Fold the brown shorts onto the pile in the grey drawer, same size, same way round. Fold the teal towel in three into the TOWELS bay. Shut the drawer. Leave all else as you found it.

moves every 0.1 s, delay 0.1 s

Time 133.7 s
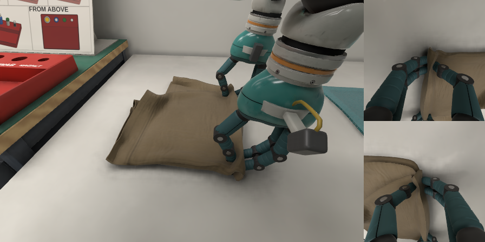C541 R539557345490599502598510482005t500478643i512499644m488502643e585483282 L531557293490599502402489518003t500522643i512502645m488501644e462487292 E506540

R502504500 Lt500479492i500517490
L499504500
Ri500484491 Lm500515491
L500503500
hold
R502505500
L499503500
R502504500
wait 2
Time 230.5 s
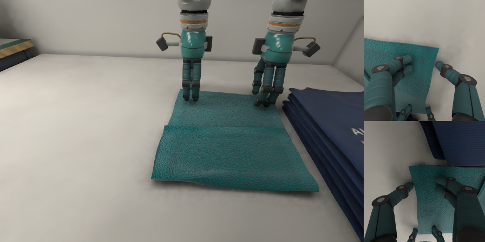C541 R555557344500600497491497400045t500468645i512531646m488531646e588482281 L510557350500600497509503600045t500532646i512470647m488469646e470485290 E506540

hold
R500504499 L500504500
Ri500500501 Lt500499500
R500504500i500500501 Li500499500
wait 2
R500503500t500505500i500495500m500495500 L500503500t500495500i500504500m500505500
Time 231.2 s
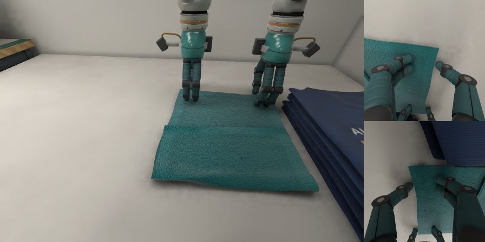C541 R555557344500600497492497400045t500468645i512530646m488530647e588481281 L510557350500600497509503600045t500532645i512469646m488469646e469485291 E506540

hold
Rt500505500m500495500 L500502500t500495500i500504500
Rt500505500i500495500m500495500 Lt500495500i500504500m500505500
R501502501t500505500m500495500 Lt500495500i500504500
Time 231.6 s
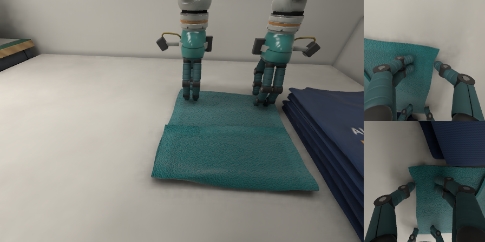C541 R555557344500600496491496400036t500473645i512526646m488526647e588481281 L510556350500600497509503600037t500527645i512473646m488473646e469485291 E506540

Rt500505500i500495500m500495500 Lt500495500i500504500m500505500
Rt500505500i500496500m500495500 Lt500495500i500504500m500505500
R500503501t500505500i500496500m500495500 Lt500495500i500504500
Rt500505500i500496500m500495500 Lt500495500i500504500m500504500
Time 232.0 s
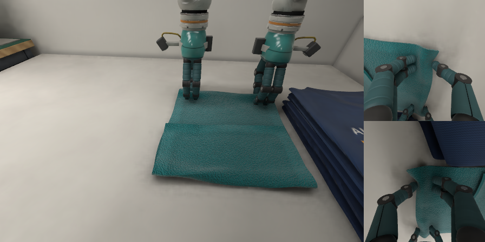C541 R555557344500600496491496400025t500479646i512522646m488521646e588481281 L510556350500600497509503600027t500522646i512477646m488478646e469485291 E506540

Rt500505500i500496500m500495500 Lt500495500i500504500m500504500
R500504500t500505500i500496500m500495500 L499503500t500495500i500504500m500504500
Rt500505500i500496501m500495500 Lt500495500i500504500m500504500
Rt500505500m500495500 L500504501t500495500i500504501m500504501
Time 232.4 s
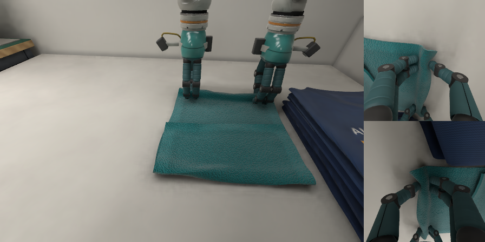C541 R555557344500600497491497400015t500485646i512518646m488517646e588481281 L510557350500600497509503600017t500516646i512481646m488482646e469485291 E506540

R501505501t500505500i500496500 Lt500495500i500504501m500504501
R501505501t500505500i500495500m500495500 Lt500495500i500504500m500505500
Rt500506500m500495500 Lt500495500i500505500m500506500
Rt500506499i500500501m500495500 Lt500494500i500505500m500506500
